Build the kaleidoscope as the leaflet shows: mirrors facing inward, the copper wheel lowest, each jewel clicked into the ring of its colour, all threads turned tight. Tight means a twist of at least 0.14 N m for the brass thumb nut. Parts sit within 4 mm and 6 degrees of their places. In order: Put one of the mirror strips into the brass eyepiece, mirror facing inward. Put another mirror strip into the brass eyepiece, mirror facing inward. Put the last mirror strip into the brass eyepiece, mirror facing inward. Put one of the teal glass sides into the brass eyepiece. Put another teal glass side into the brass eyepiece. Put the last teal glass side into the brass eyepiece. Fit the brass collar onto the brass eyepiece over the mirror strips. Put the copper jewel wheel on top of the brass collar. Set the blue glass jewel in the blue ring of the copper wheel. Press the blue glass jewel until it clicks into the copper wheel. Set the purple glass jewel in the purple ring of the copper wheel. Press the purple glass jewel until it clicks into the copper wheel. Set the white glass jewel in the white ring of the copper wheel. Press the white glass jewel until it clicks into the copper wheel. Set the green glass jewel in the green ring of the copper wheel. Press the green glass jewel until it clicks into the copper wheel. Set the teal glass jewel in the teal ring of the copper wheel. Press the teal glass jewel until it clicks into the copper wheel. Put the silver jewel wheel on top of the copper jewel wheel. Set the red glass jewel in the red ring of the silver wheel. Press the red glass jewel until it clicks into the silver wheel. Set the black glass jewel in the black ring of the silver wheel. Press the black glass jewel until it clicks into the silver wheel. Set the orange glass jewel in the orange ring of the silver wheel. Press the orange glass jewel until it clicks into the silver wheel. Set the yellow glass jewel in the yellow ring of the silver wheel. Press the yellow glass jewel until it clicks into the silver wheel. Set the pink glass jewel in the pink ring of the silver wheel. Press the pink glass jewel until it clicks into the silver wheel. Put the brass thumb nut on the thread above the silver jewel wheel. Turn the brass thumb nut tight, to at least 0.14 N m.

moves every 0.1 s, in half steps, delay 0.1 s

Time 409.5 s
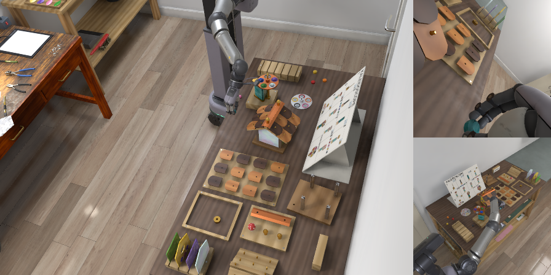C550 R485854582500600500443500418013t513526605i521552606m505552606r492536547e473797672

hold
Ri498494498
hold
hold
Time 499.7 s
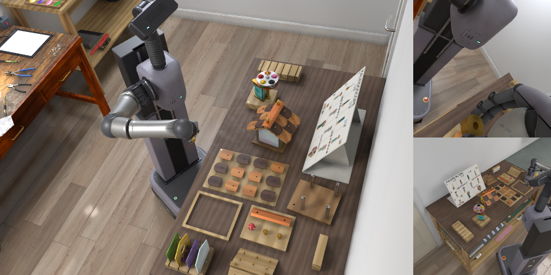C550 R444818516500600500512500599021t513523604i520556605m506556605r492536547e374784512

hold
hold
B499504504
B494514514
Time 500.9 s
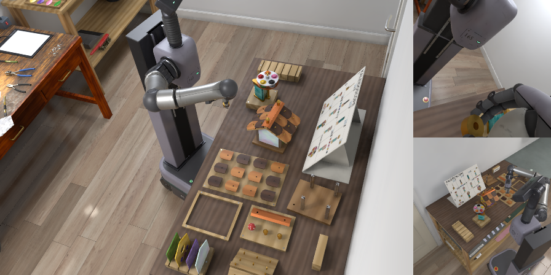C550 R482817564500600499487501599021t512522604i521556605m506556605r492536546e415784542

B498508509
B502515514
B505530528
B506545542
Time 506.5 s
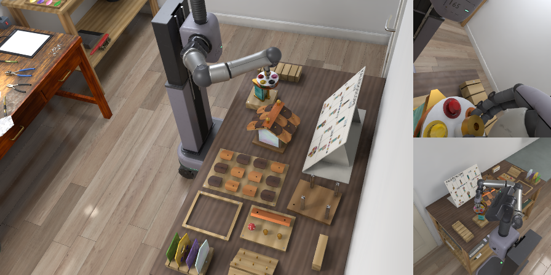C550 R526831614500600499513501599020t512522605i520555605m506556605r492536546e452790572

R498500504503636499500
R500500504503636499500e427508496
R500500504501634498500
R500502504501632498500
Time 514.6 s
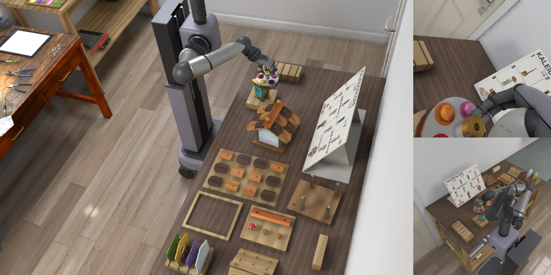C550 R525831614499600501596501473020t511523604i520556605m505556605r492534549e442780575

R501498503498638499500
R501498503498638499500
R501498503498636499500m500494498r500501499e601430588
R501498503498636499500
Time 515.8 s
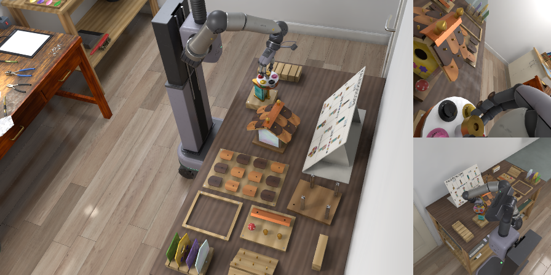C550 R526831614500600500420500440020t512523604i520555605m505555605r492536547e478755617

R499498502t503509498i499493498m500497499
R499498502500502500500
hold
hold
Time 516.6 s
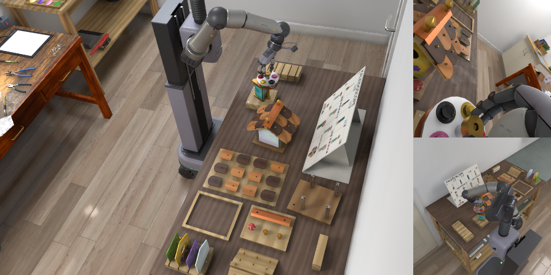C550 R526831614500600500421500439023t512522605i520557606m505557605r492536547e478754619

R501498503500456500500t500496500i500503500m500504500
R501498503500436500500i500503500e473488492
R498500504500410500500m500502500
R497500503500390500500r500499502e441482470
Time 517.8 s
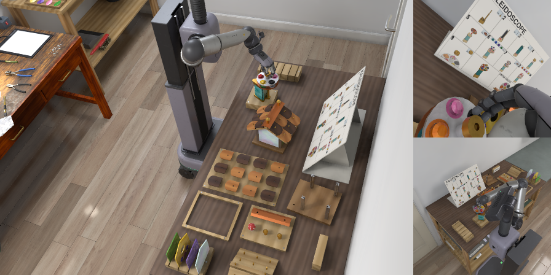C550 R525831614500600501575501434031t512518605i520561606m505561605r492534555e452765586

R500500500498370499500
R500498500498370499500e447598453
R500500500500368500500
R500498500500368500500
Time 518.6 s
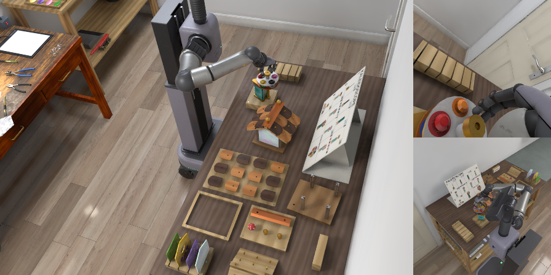C550 R525831614499600499561501579031t512518605i520561606m505561605r492534555e444791570

R503498503501366498500
R503498503501370498500
R503498503503386499500
R500498504502410501500
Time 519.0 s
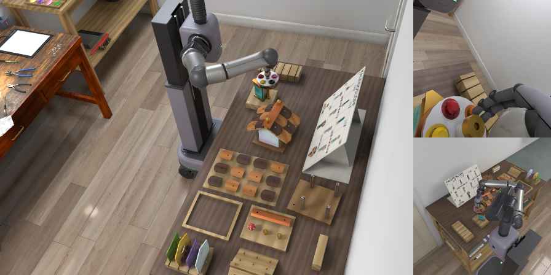C550 R526831614500600499499501600031t512518605i520561606m505561605r492534555e456789572

R498498504500444500500
hold
R499498502
R499498502500498500500
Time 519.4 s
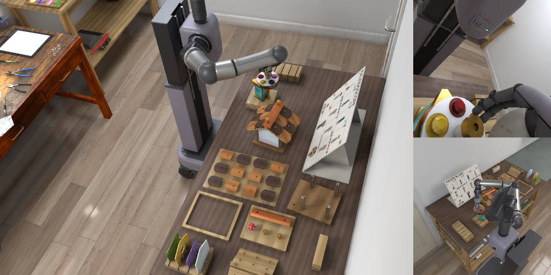C550 R526831614500600500467500594031t512518605i520561606m505561605r492534555e465788575

hold
hold
hold
R499500502500504500500t500505500i500493500m500495500
R498500504498508499500
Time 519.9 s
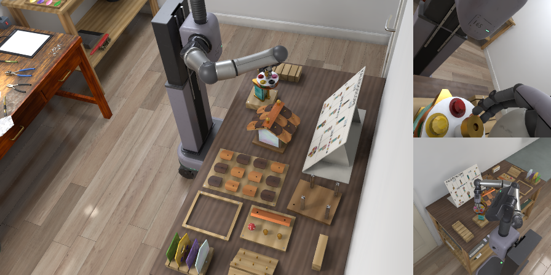C550 R526831614500600500466500594031t512518605i520561606m505561605r492534555e465788575

R498500504498512499500t500505500i500493500m500495500
R498498504500518500500t501500500m500495500e484508493
R500498504500538500500t501501500m500499500
R501500503500560500500t501507499i499495499m500498499
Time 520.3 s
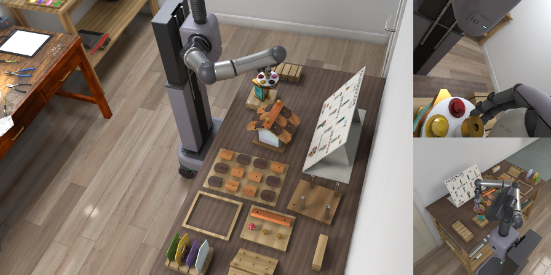C550 R525831614500600500474500597023t512520605i521555606m505556606r492534555e463788574

R499500502500590500500t501514497i499494498m500496498r500500498
R499500502500612500500t501517495i498492497m500494497
R499498502501626498500t502515495m500493497r500500497
R501498503501632498500t502514496e409514488
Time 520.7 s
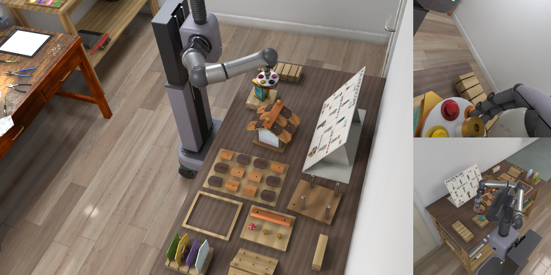C550 R525831614500600499518501598020t512523605i521554606m505556605r492534554e453789572

R501498503501632498500r500500498
R503498503503632499500r500500498
R503498503503630499500
R501498503501630498500r500500498e490466513
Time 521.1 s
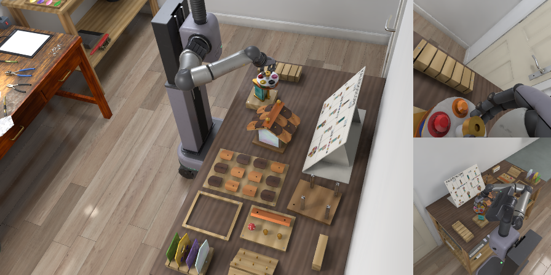C550 R525831614500600499581501558020t512523604i520554606m505556605r492534551e440790571

R501498503501630498500e516454518
R502498501501632498500r500500498
R502498501501634498500
R502498501498634499500e581398568
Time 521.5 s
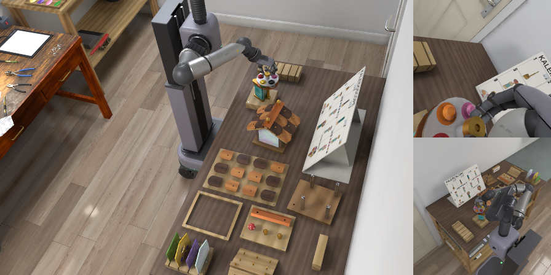C550 R526831614500600500599501487019t511523604i520554606m505556605r492534549e440782574

R501498503498634499500t503513496r500501499
R501498503499634497500
R499498502499634497500e597438586
R499498502499634497500
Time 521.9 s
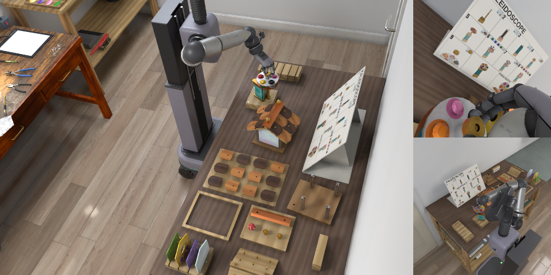C550 R526831614500600500561500420020t512523604i520554606m505556605r492534548e455765587

R499498502500634500500r500501499
R499498502500632500500
R498498504500632500500e565488570
R498498504500630500500e554480585
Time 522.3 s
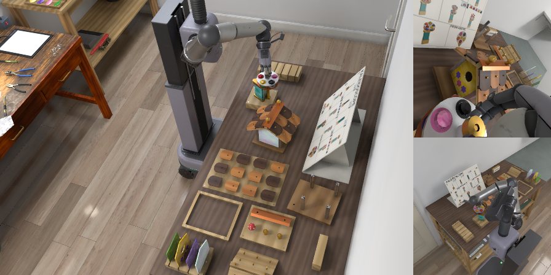C550 R526831614500600500476500403020t513523604i520554606m505556605r492535547e472759603

R498498504500614500500e540476594
R498496504498592499500e529478589
R498496504498558499500
R498498504500530500500e508494532
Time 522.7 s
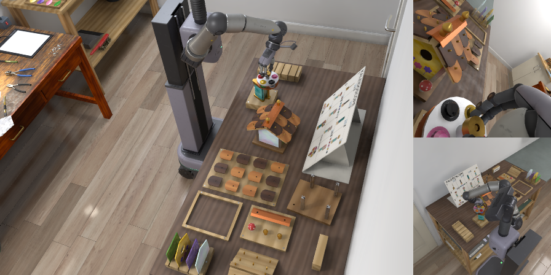C550 R526831614500600500423500437020t513523604i520554605m505556605r492536547e478755617

hold
hold
hold
hold
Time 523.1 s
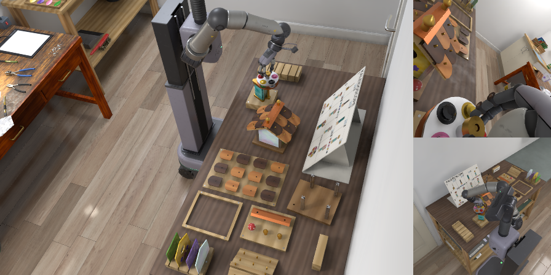C550 R526831614500600500418500443020t513523604i520554605m505556605r492536547e479755619

R500498504500494500500t500508498i499496499m500496499
R500498504500488500500t500501500i500499500m500499500
R500498504501480498500t500499500i500501500m500501500
R500498504501472498500t500497500i500502500m500503500
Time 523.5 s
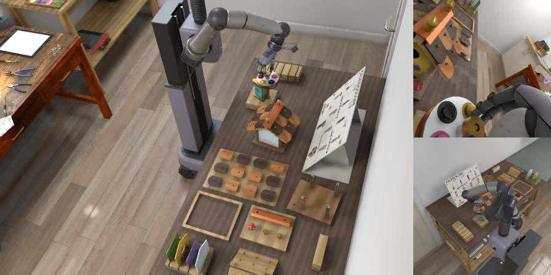C550 R526831614500600500421500439022t513521604i520555606m505557605r492536547e478755619

R500498504500456500500t500496500i500503500m500504500
R500498504498436499500t500496500i500503500e473488492
R499498502498410499500t500498500
R499498502500388500500e441482470
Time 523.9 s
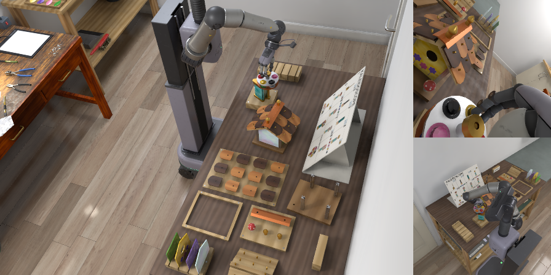C550 R526831614500600500446500416030t513518604i521559606m505560605r492536547e474753618

R497498501500376500500e428484455
R497500503499370502500i499502500r500499503e427508413
R498500504500368500500i499502499r500498505e426538374
R499500502500368500500r500498505e426574345
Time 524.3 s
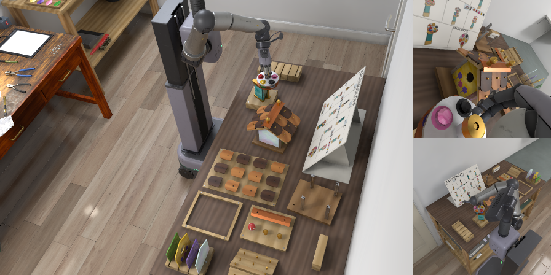C550 R525831615499600500519500402031t513518604i520561606m505561605r492534550e462753605

R500498500501370498500r500499505e421600345
R500498500499370497500e416614363
R499498502499370497500e416628382
R499498502498370499500
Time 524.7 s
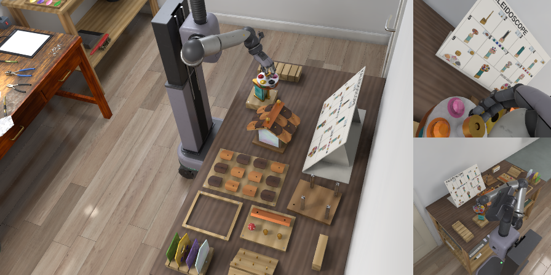C550 R525831614500600501576501435031t513518604i520561605m505561605r492533554e452765586

R500500500498370499500r500500501
R500500500498368499500e448600453
R500500500500368500500
R501498498500368500500
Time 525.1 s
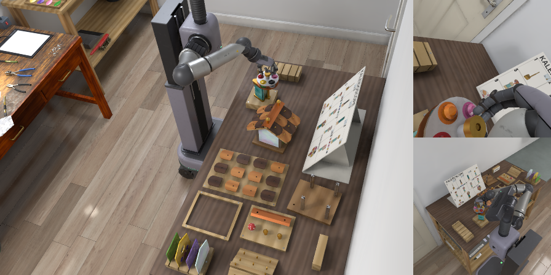C550 R525831615499600500600501507031t513518604i520561605m505561605r492533555e440785573

R503498499501368498500
R503498499501366498500
R502498501501366498500
R501498503501366498500
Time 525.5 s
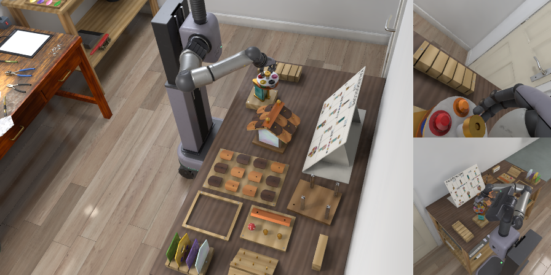C550 R525831614499600500567501574031t513518604i520561605m505561605r492533555e441791570

R502498505501366498500
R502498505501370498500
R503498503501386498500
R501498503503410499500
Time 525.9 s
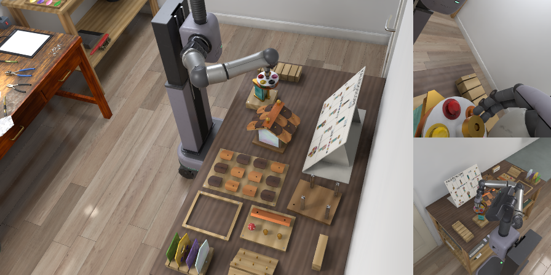C550 R525831614500600499496501600031t513518604i520561605m505561605r492533555e456789572

R499498502500444500500
R499498502500472500500
hold
R499500502
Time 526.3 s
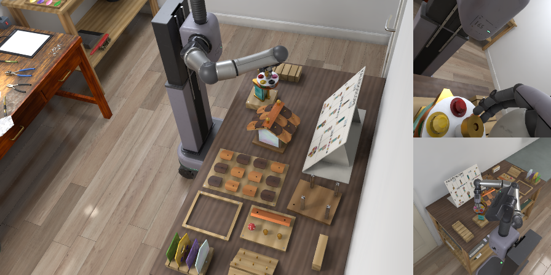C550 R526831614500600500464500593031t513518604i520561605m505561605r492533555e466788576

hold
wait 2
R498498504500504500500t500504500i500497500m500495500
R498498504500508500500i500496500
R498498504500514500500t500504500m500495500
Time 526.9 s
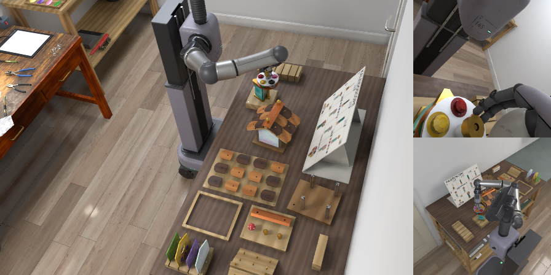C550 R526831614500600500465500594028t513519604i520560605m505559606r492533555e466788576

R498498504500520500500t500504500i500496500m500494499
R498498504500538500500t500499500i500496500m500499499e471508487
R500500504498560499500i500496500
R499500502498588499500i500498500m500501500
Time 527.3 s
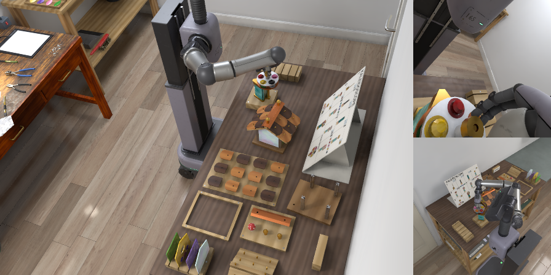C550 R526831614500600500485500599024t512519605i520555605m505556605r492533555e461789574

R499500502500612500500t501507499m500497500
R499498502500626500500t501512498i499497499m500494499r500500498
R501498503501632498500t501510498m500494498e411514489
R501498503501632498500t501509498i499496499m500493498r500500497
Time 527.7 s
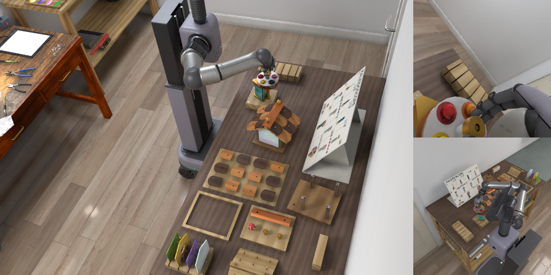C550 R525831614500600498551501586021t513523604i520555605m506556606r492533554e446790571

R501498503503632499500t501510497m499492497
R501498503503630499500t501511497i499495498r500500498
R503498503503628499500t501512497i499494498m499491497r500500498e486462516
R503498503501630498500r500500498e513452519
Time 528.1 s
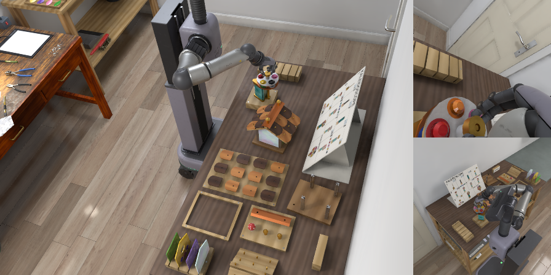C550 R525831614499600499596501527020t513523604i519555605m505556606r492533551e438787572

R501498503501632498500r500500498
R502498501499634497500r500500498e561414546
R502498501499634497500
R502498501499634497500
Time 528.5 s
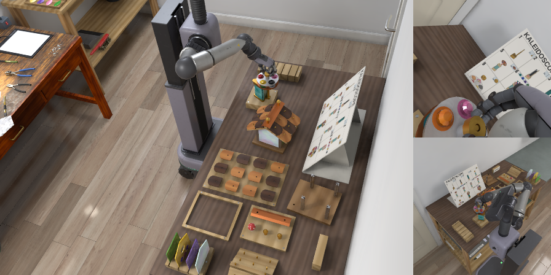C550 R526831614499600500592501461020t513523604i519555605m505556606r492533549e443778576

R502498501499634497500t500510498i500495499m500492497r500501499e598416585
R501498503499634497500t500508498i500497499m500494497
R499498502500634500500e595456581
R499498502500634500500r500501499
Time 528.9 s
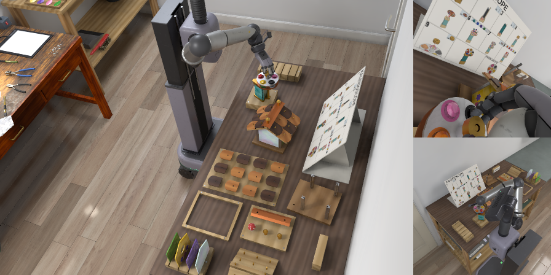C550 R526831614500600500537500407020t512523604i520555605m505556605r492534548e459763590

R499498502500634500500t500510497i499496499m500493497
R498498504498632499500t500511497i499495499m500492497e566486573
R497498503498630499500t501513497r499501499e553478589
R497498503498614499500m500491497e539474596
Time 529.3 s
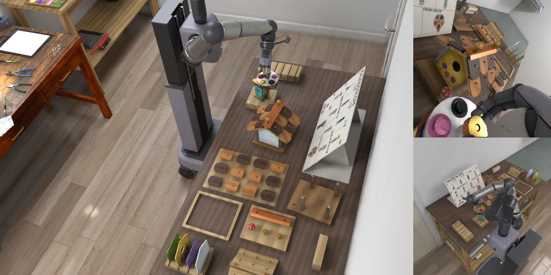C550 R526832614500600500451500413020t512523604i520555605m505556605r492535547e475758606

R498496505500592500500e528476591
R498496505500558500500
Rt500510497m500493497
R499498502501510498500t500508498i500497499m500494498
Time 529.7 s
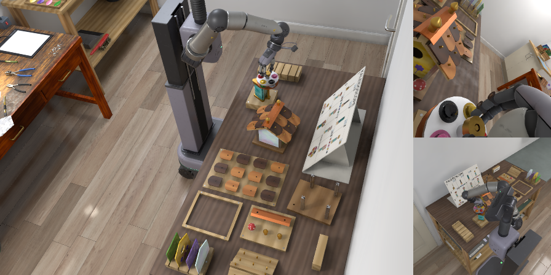C550 R526831614500600500420500440020t513523604i520555605m505556605r491536546e479756618

hold
hold
hold
R500498504500494500500t500505499i499498500m500496499
R500498504500486500500t500501500i500499500m500499500
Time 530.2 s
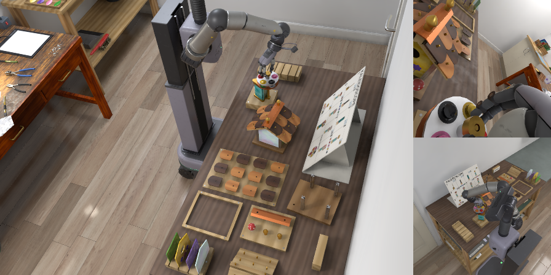C550 R526831614501600500419501441020t512523604i520555605m506556606r491536546e478755617

R500498504500480500500t500499500i500501500m500501500
R500498504498472499500t500497500i500502500m500503500
R500498504498456499500t499496500i500504500m500504500
R500498504498436499500
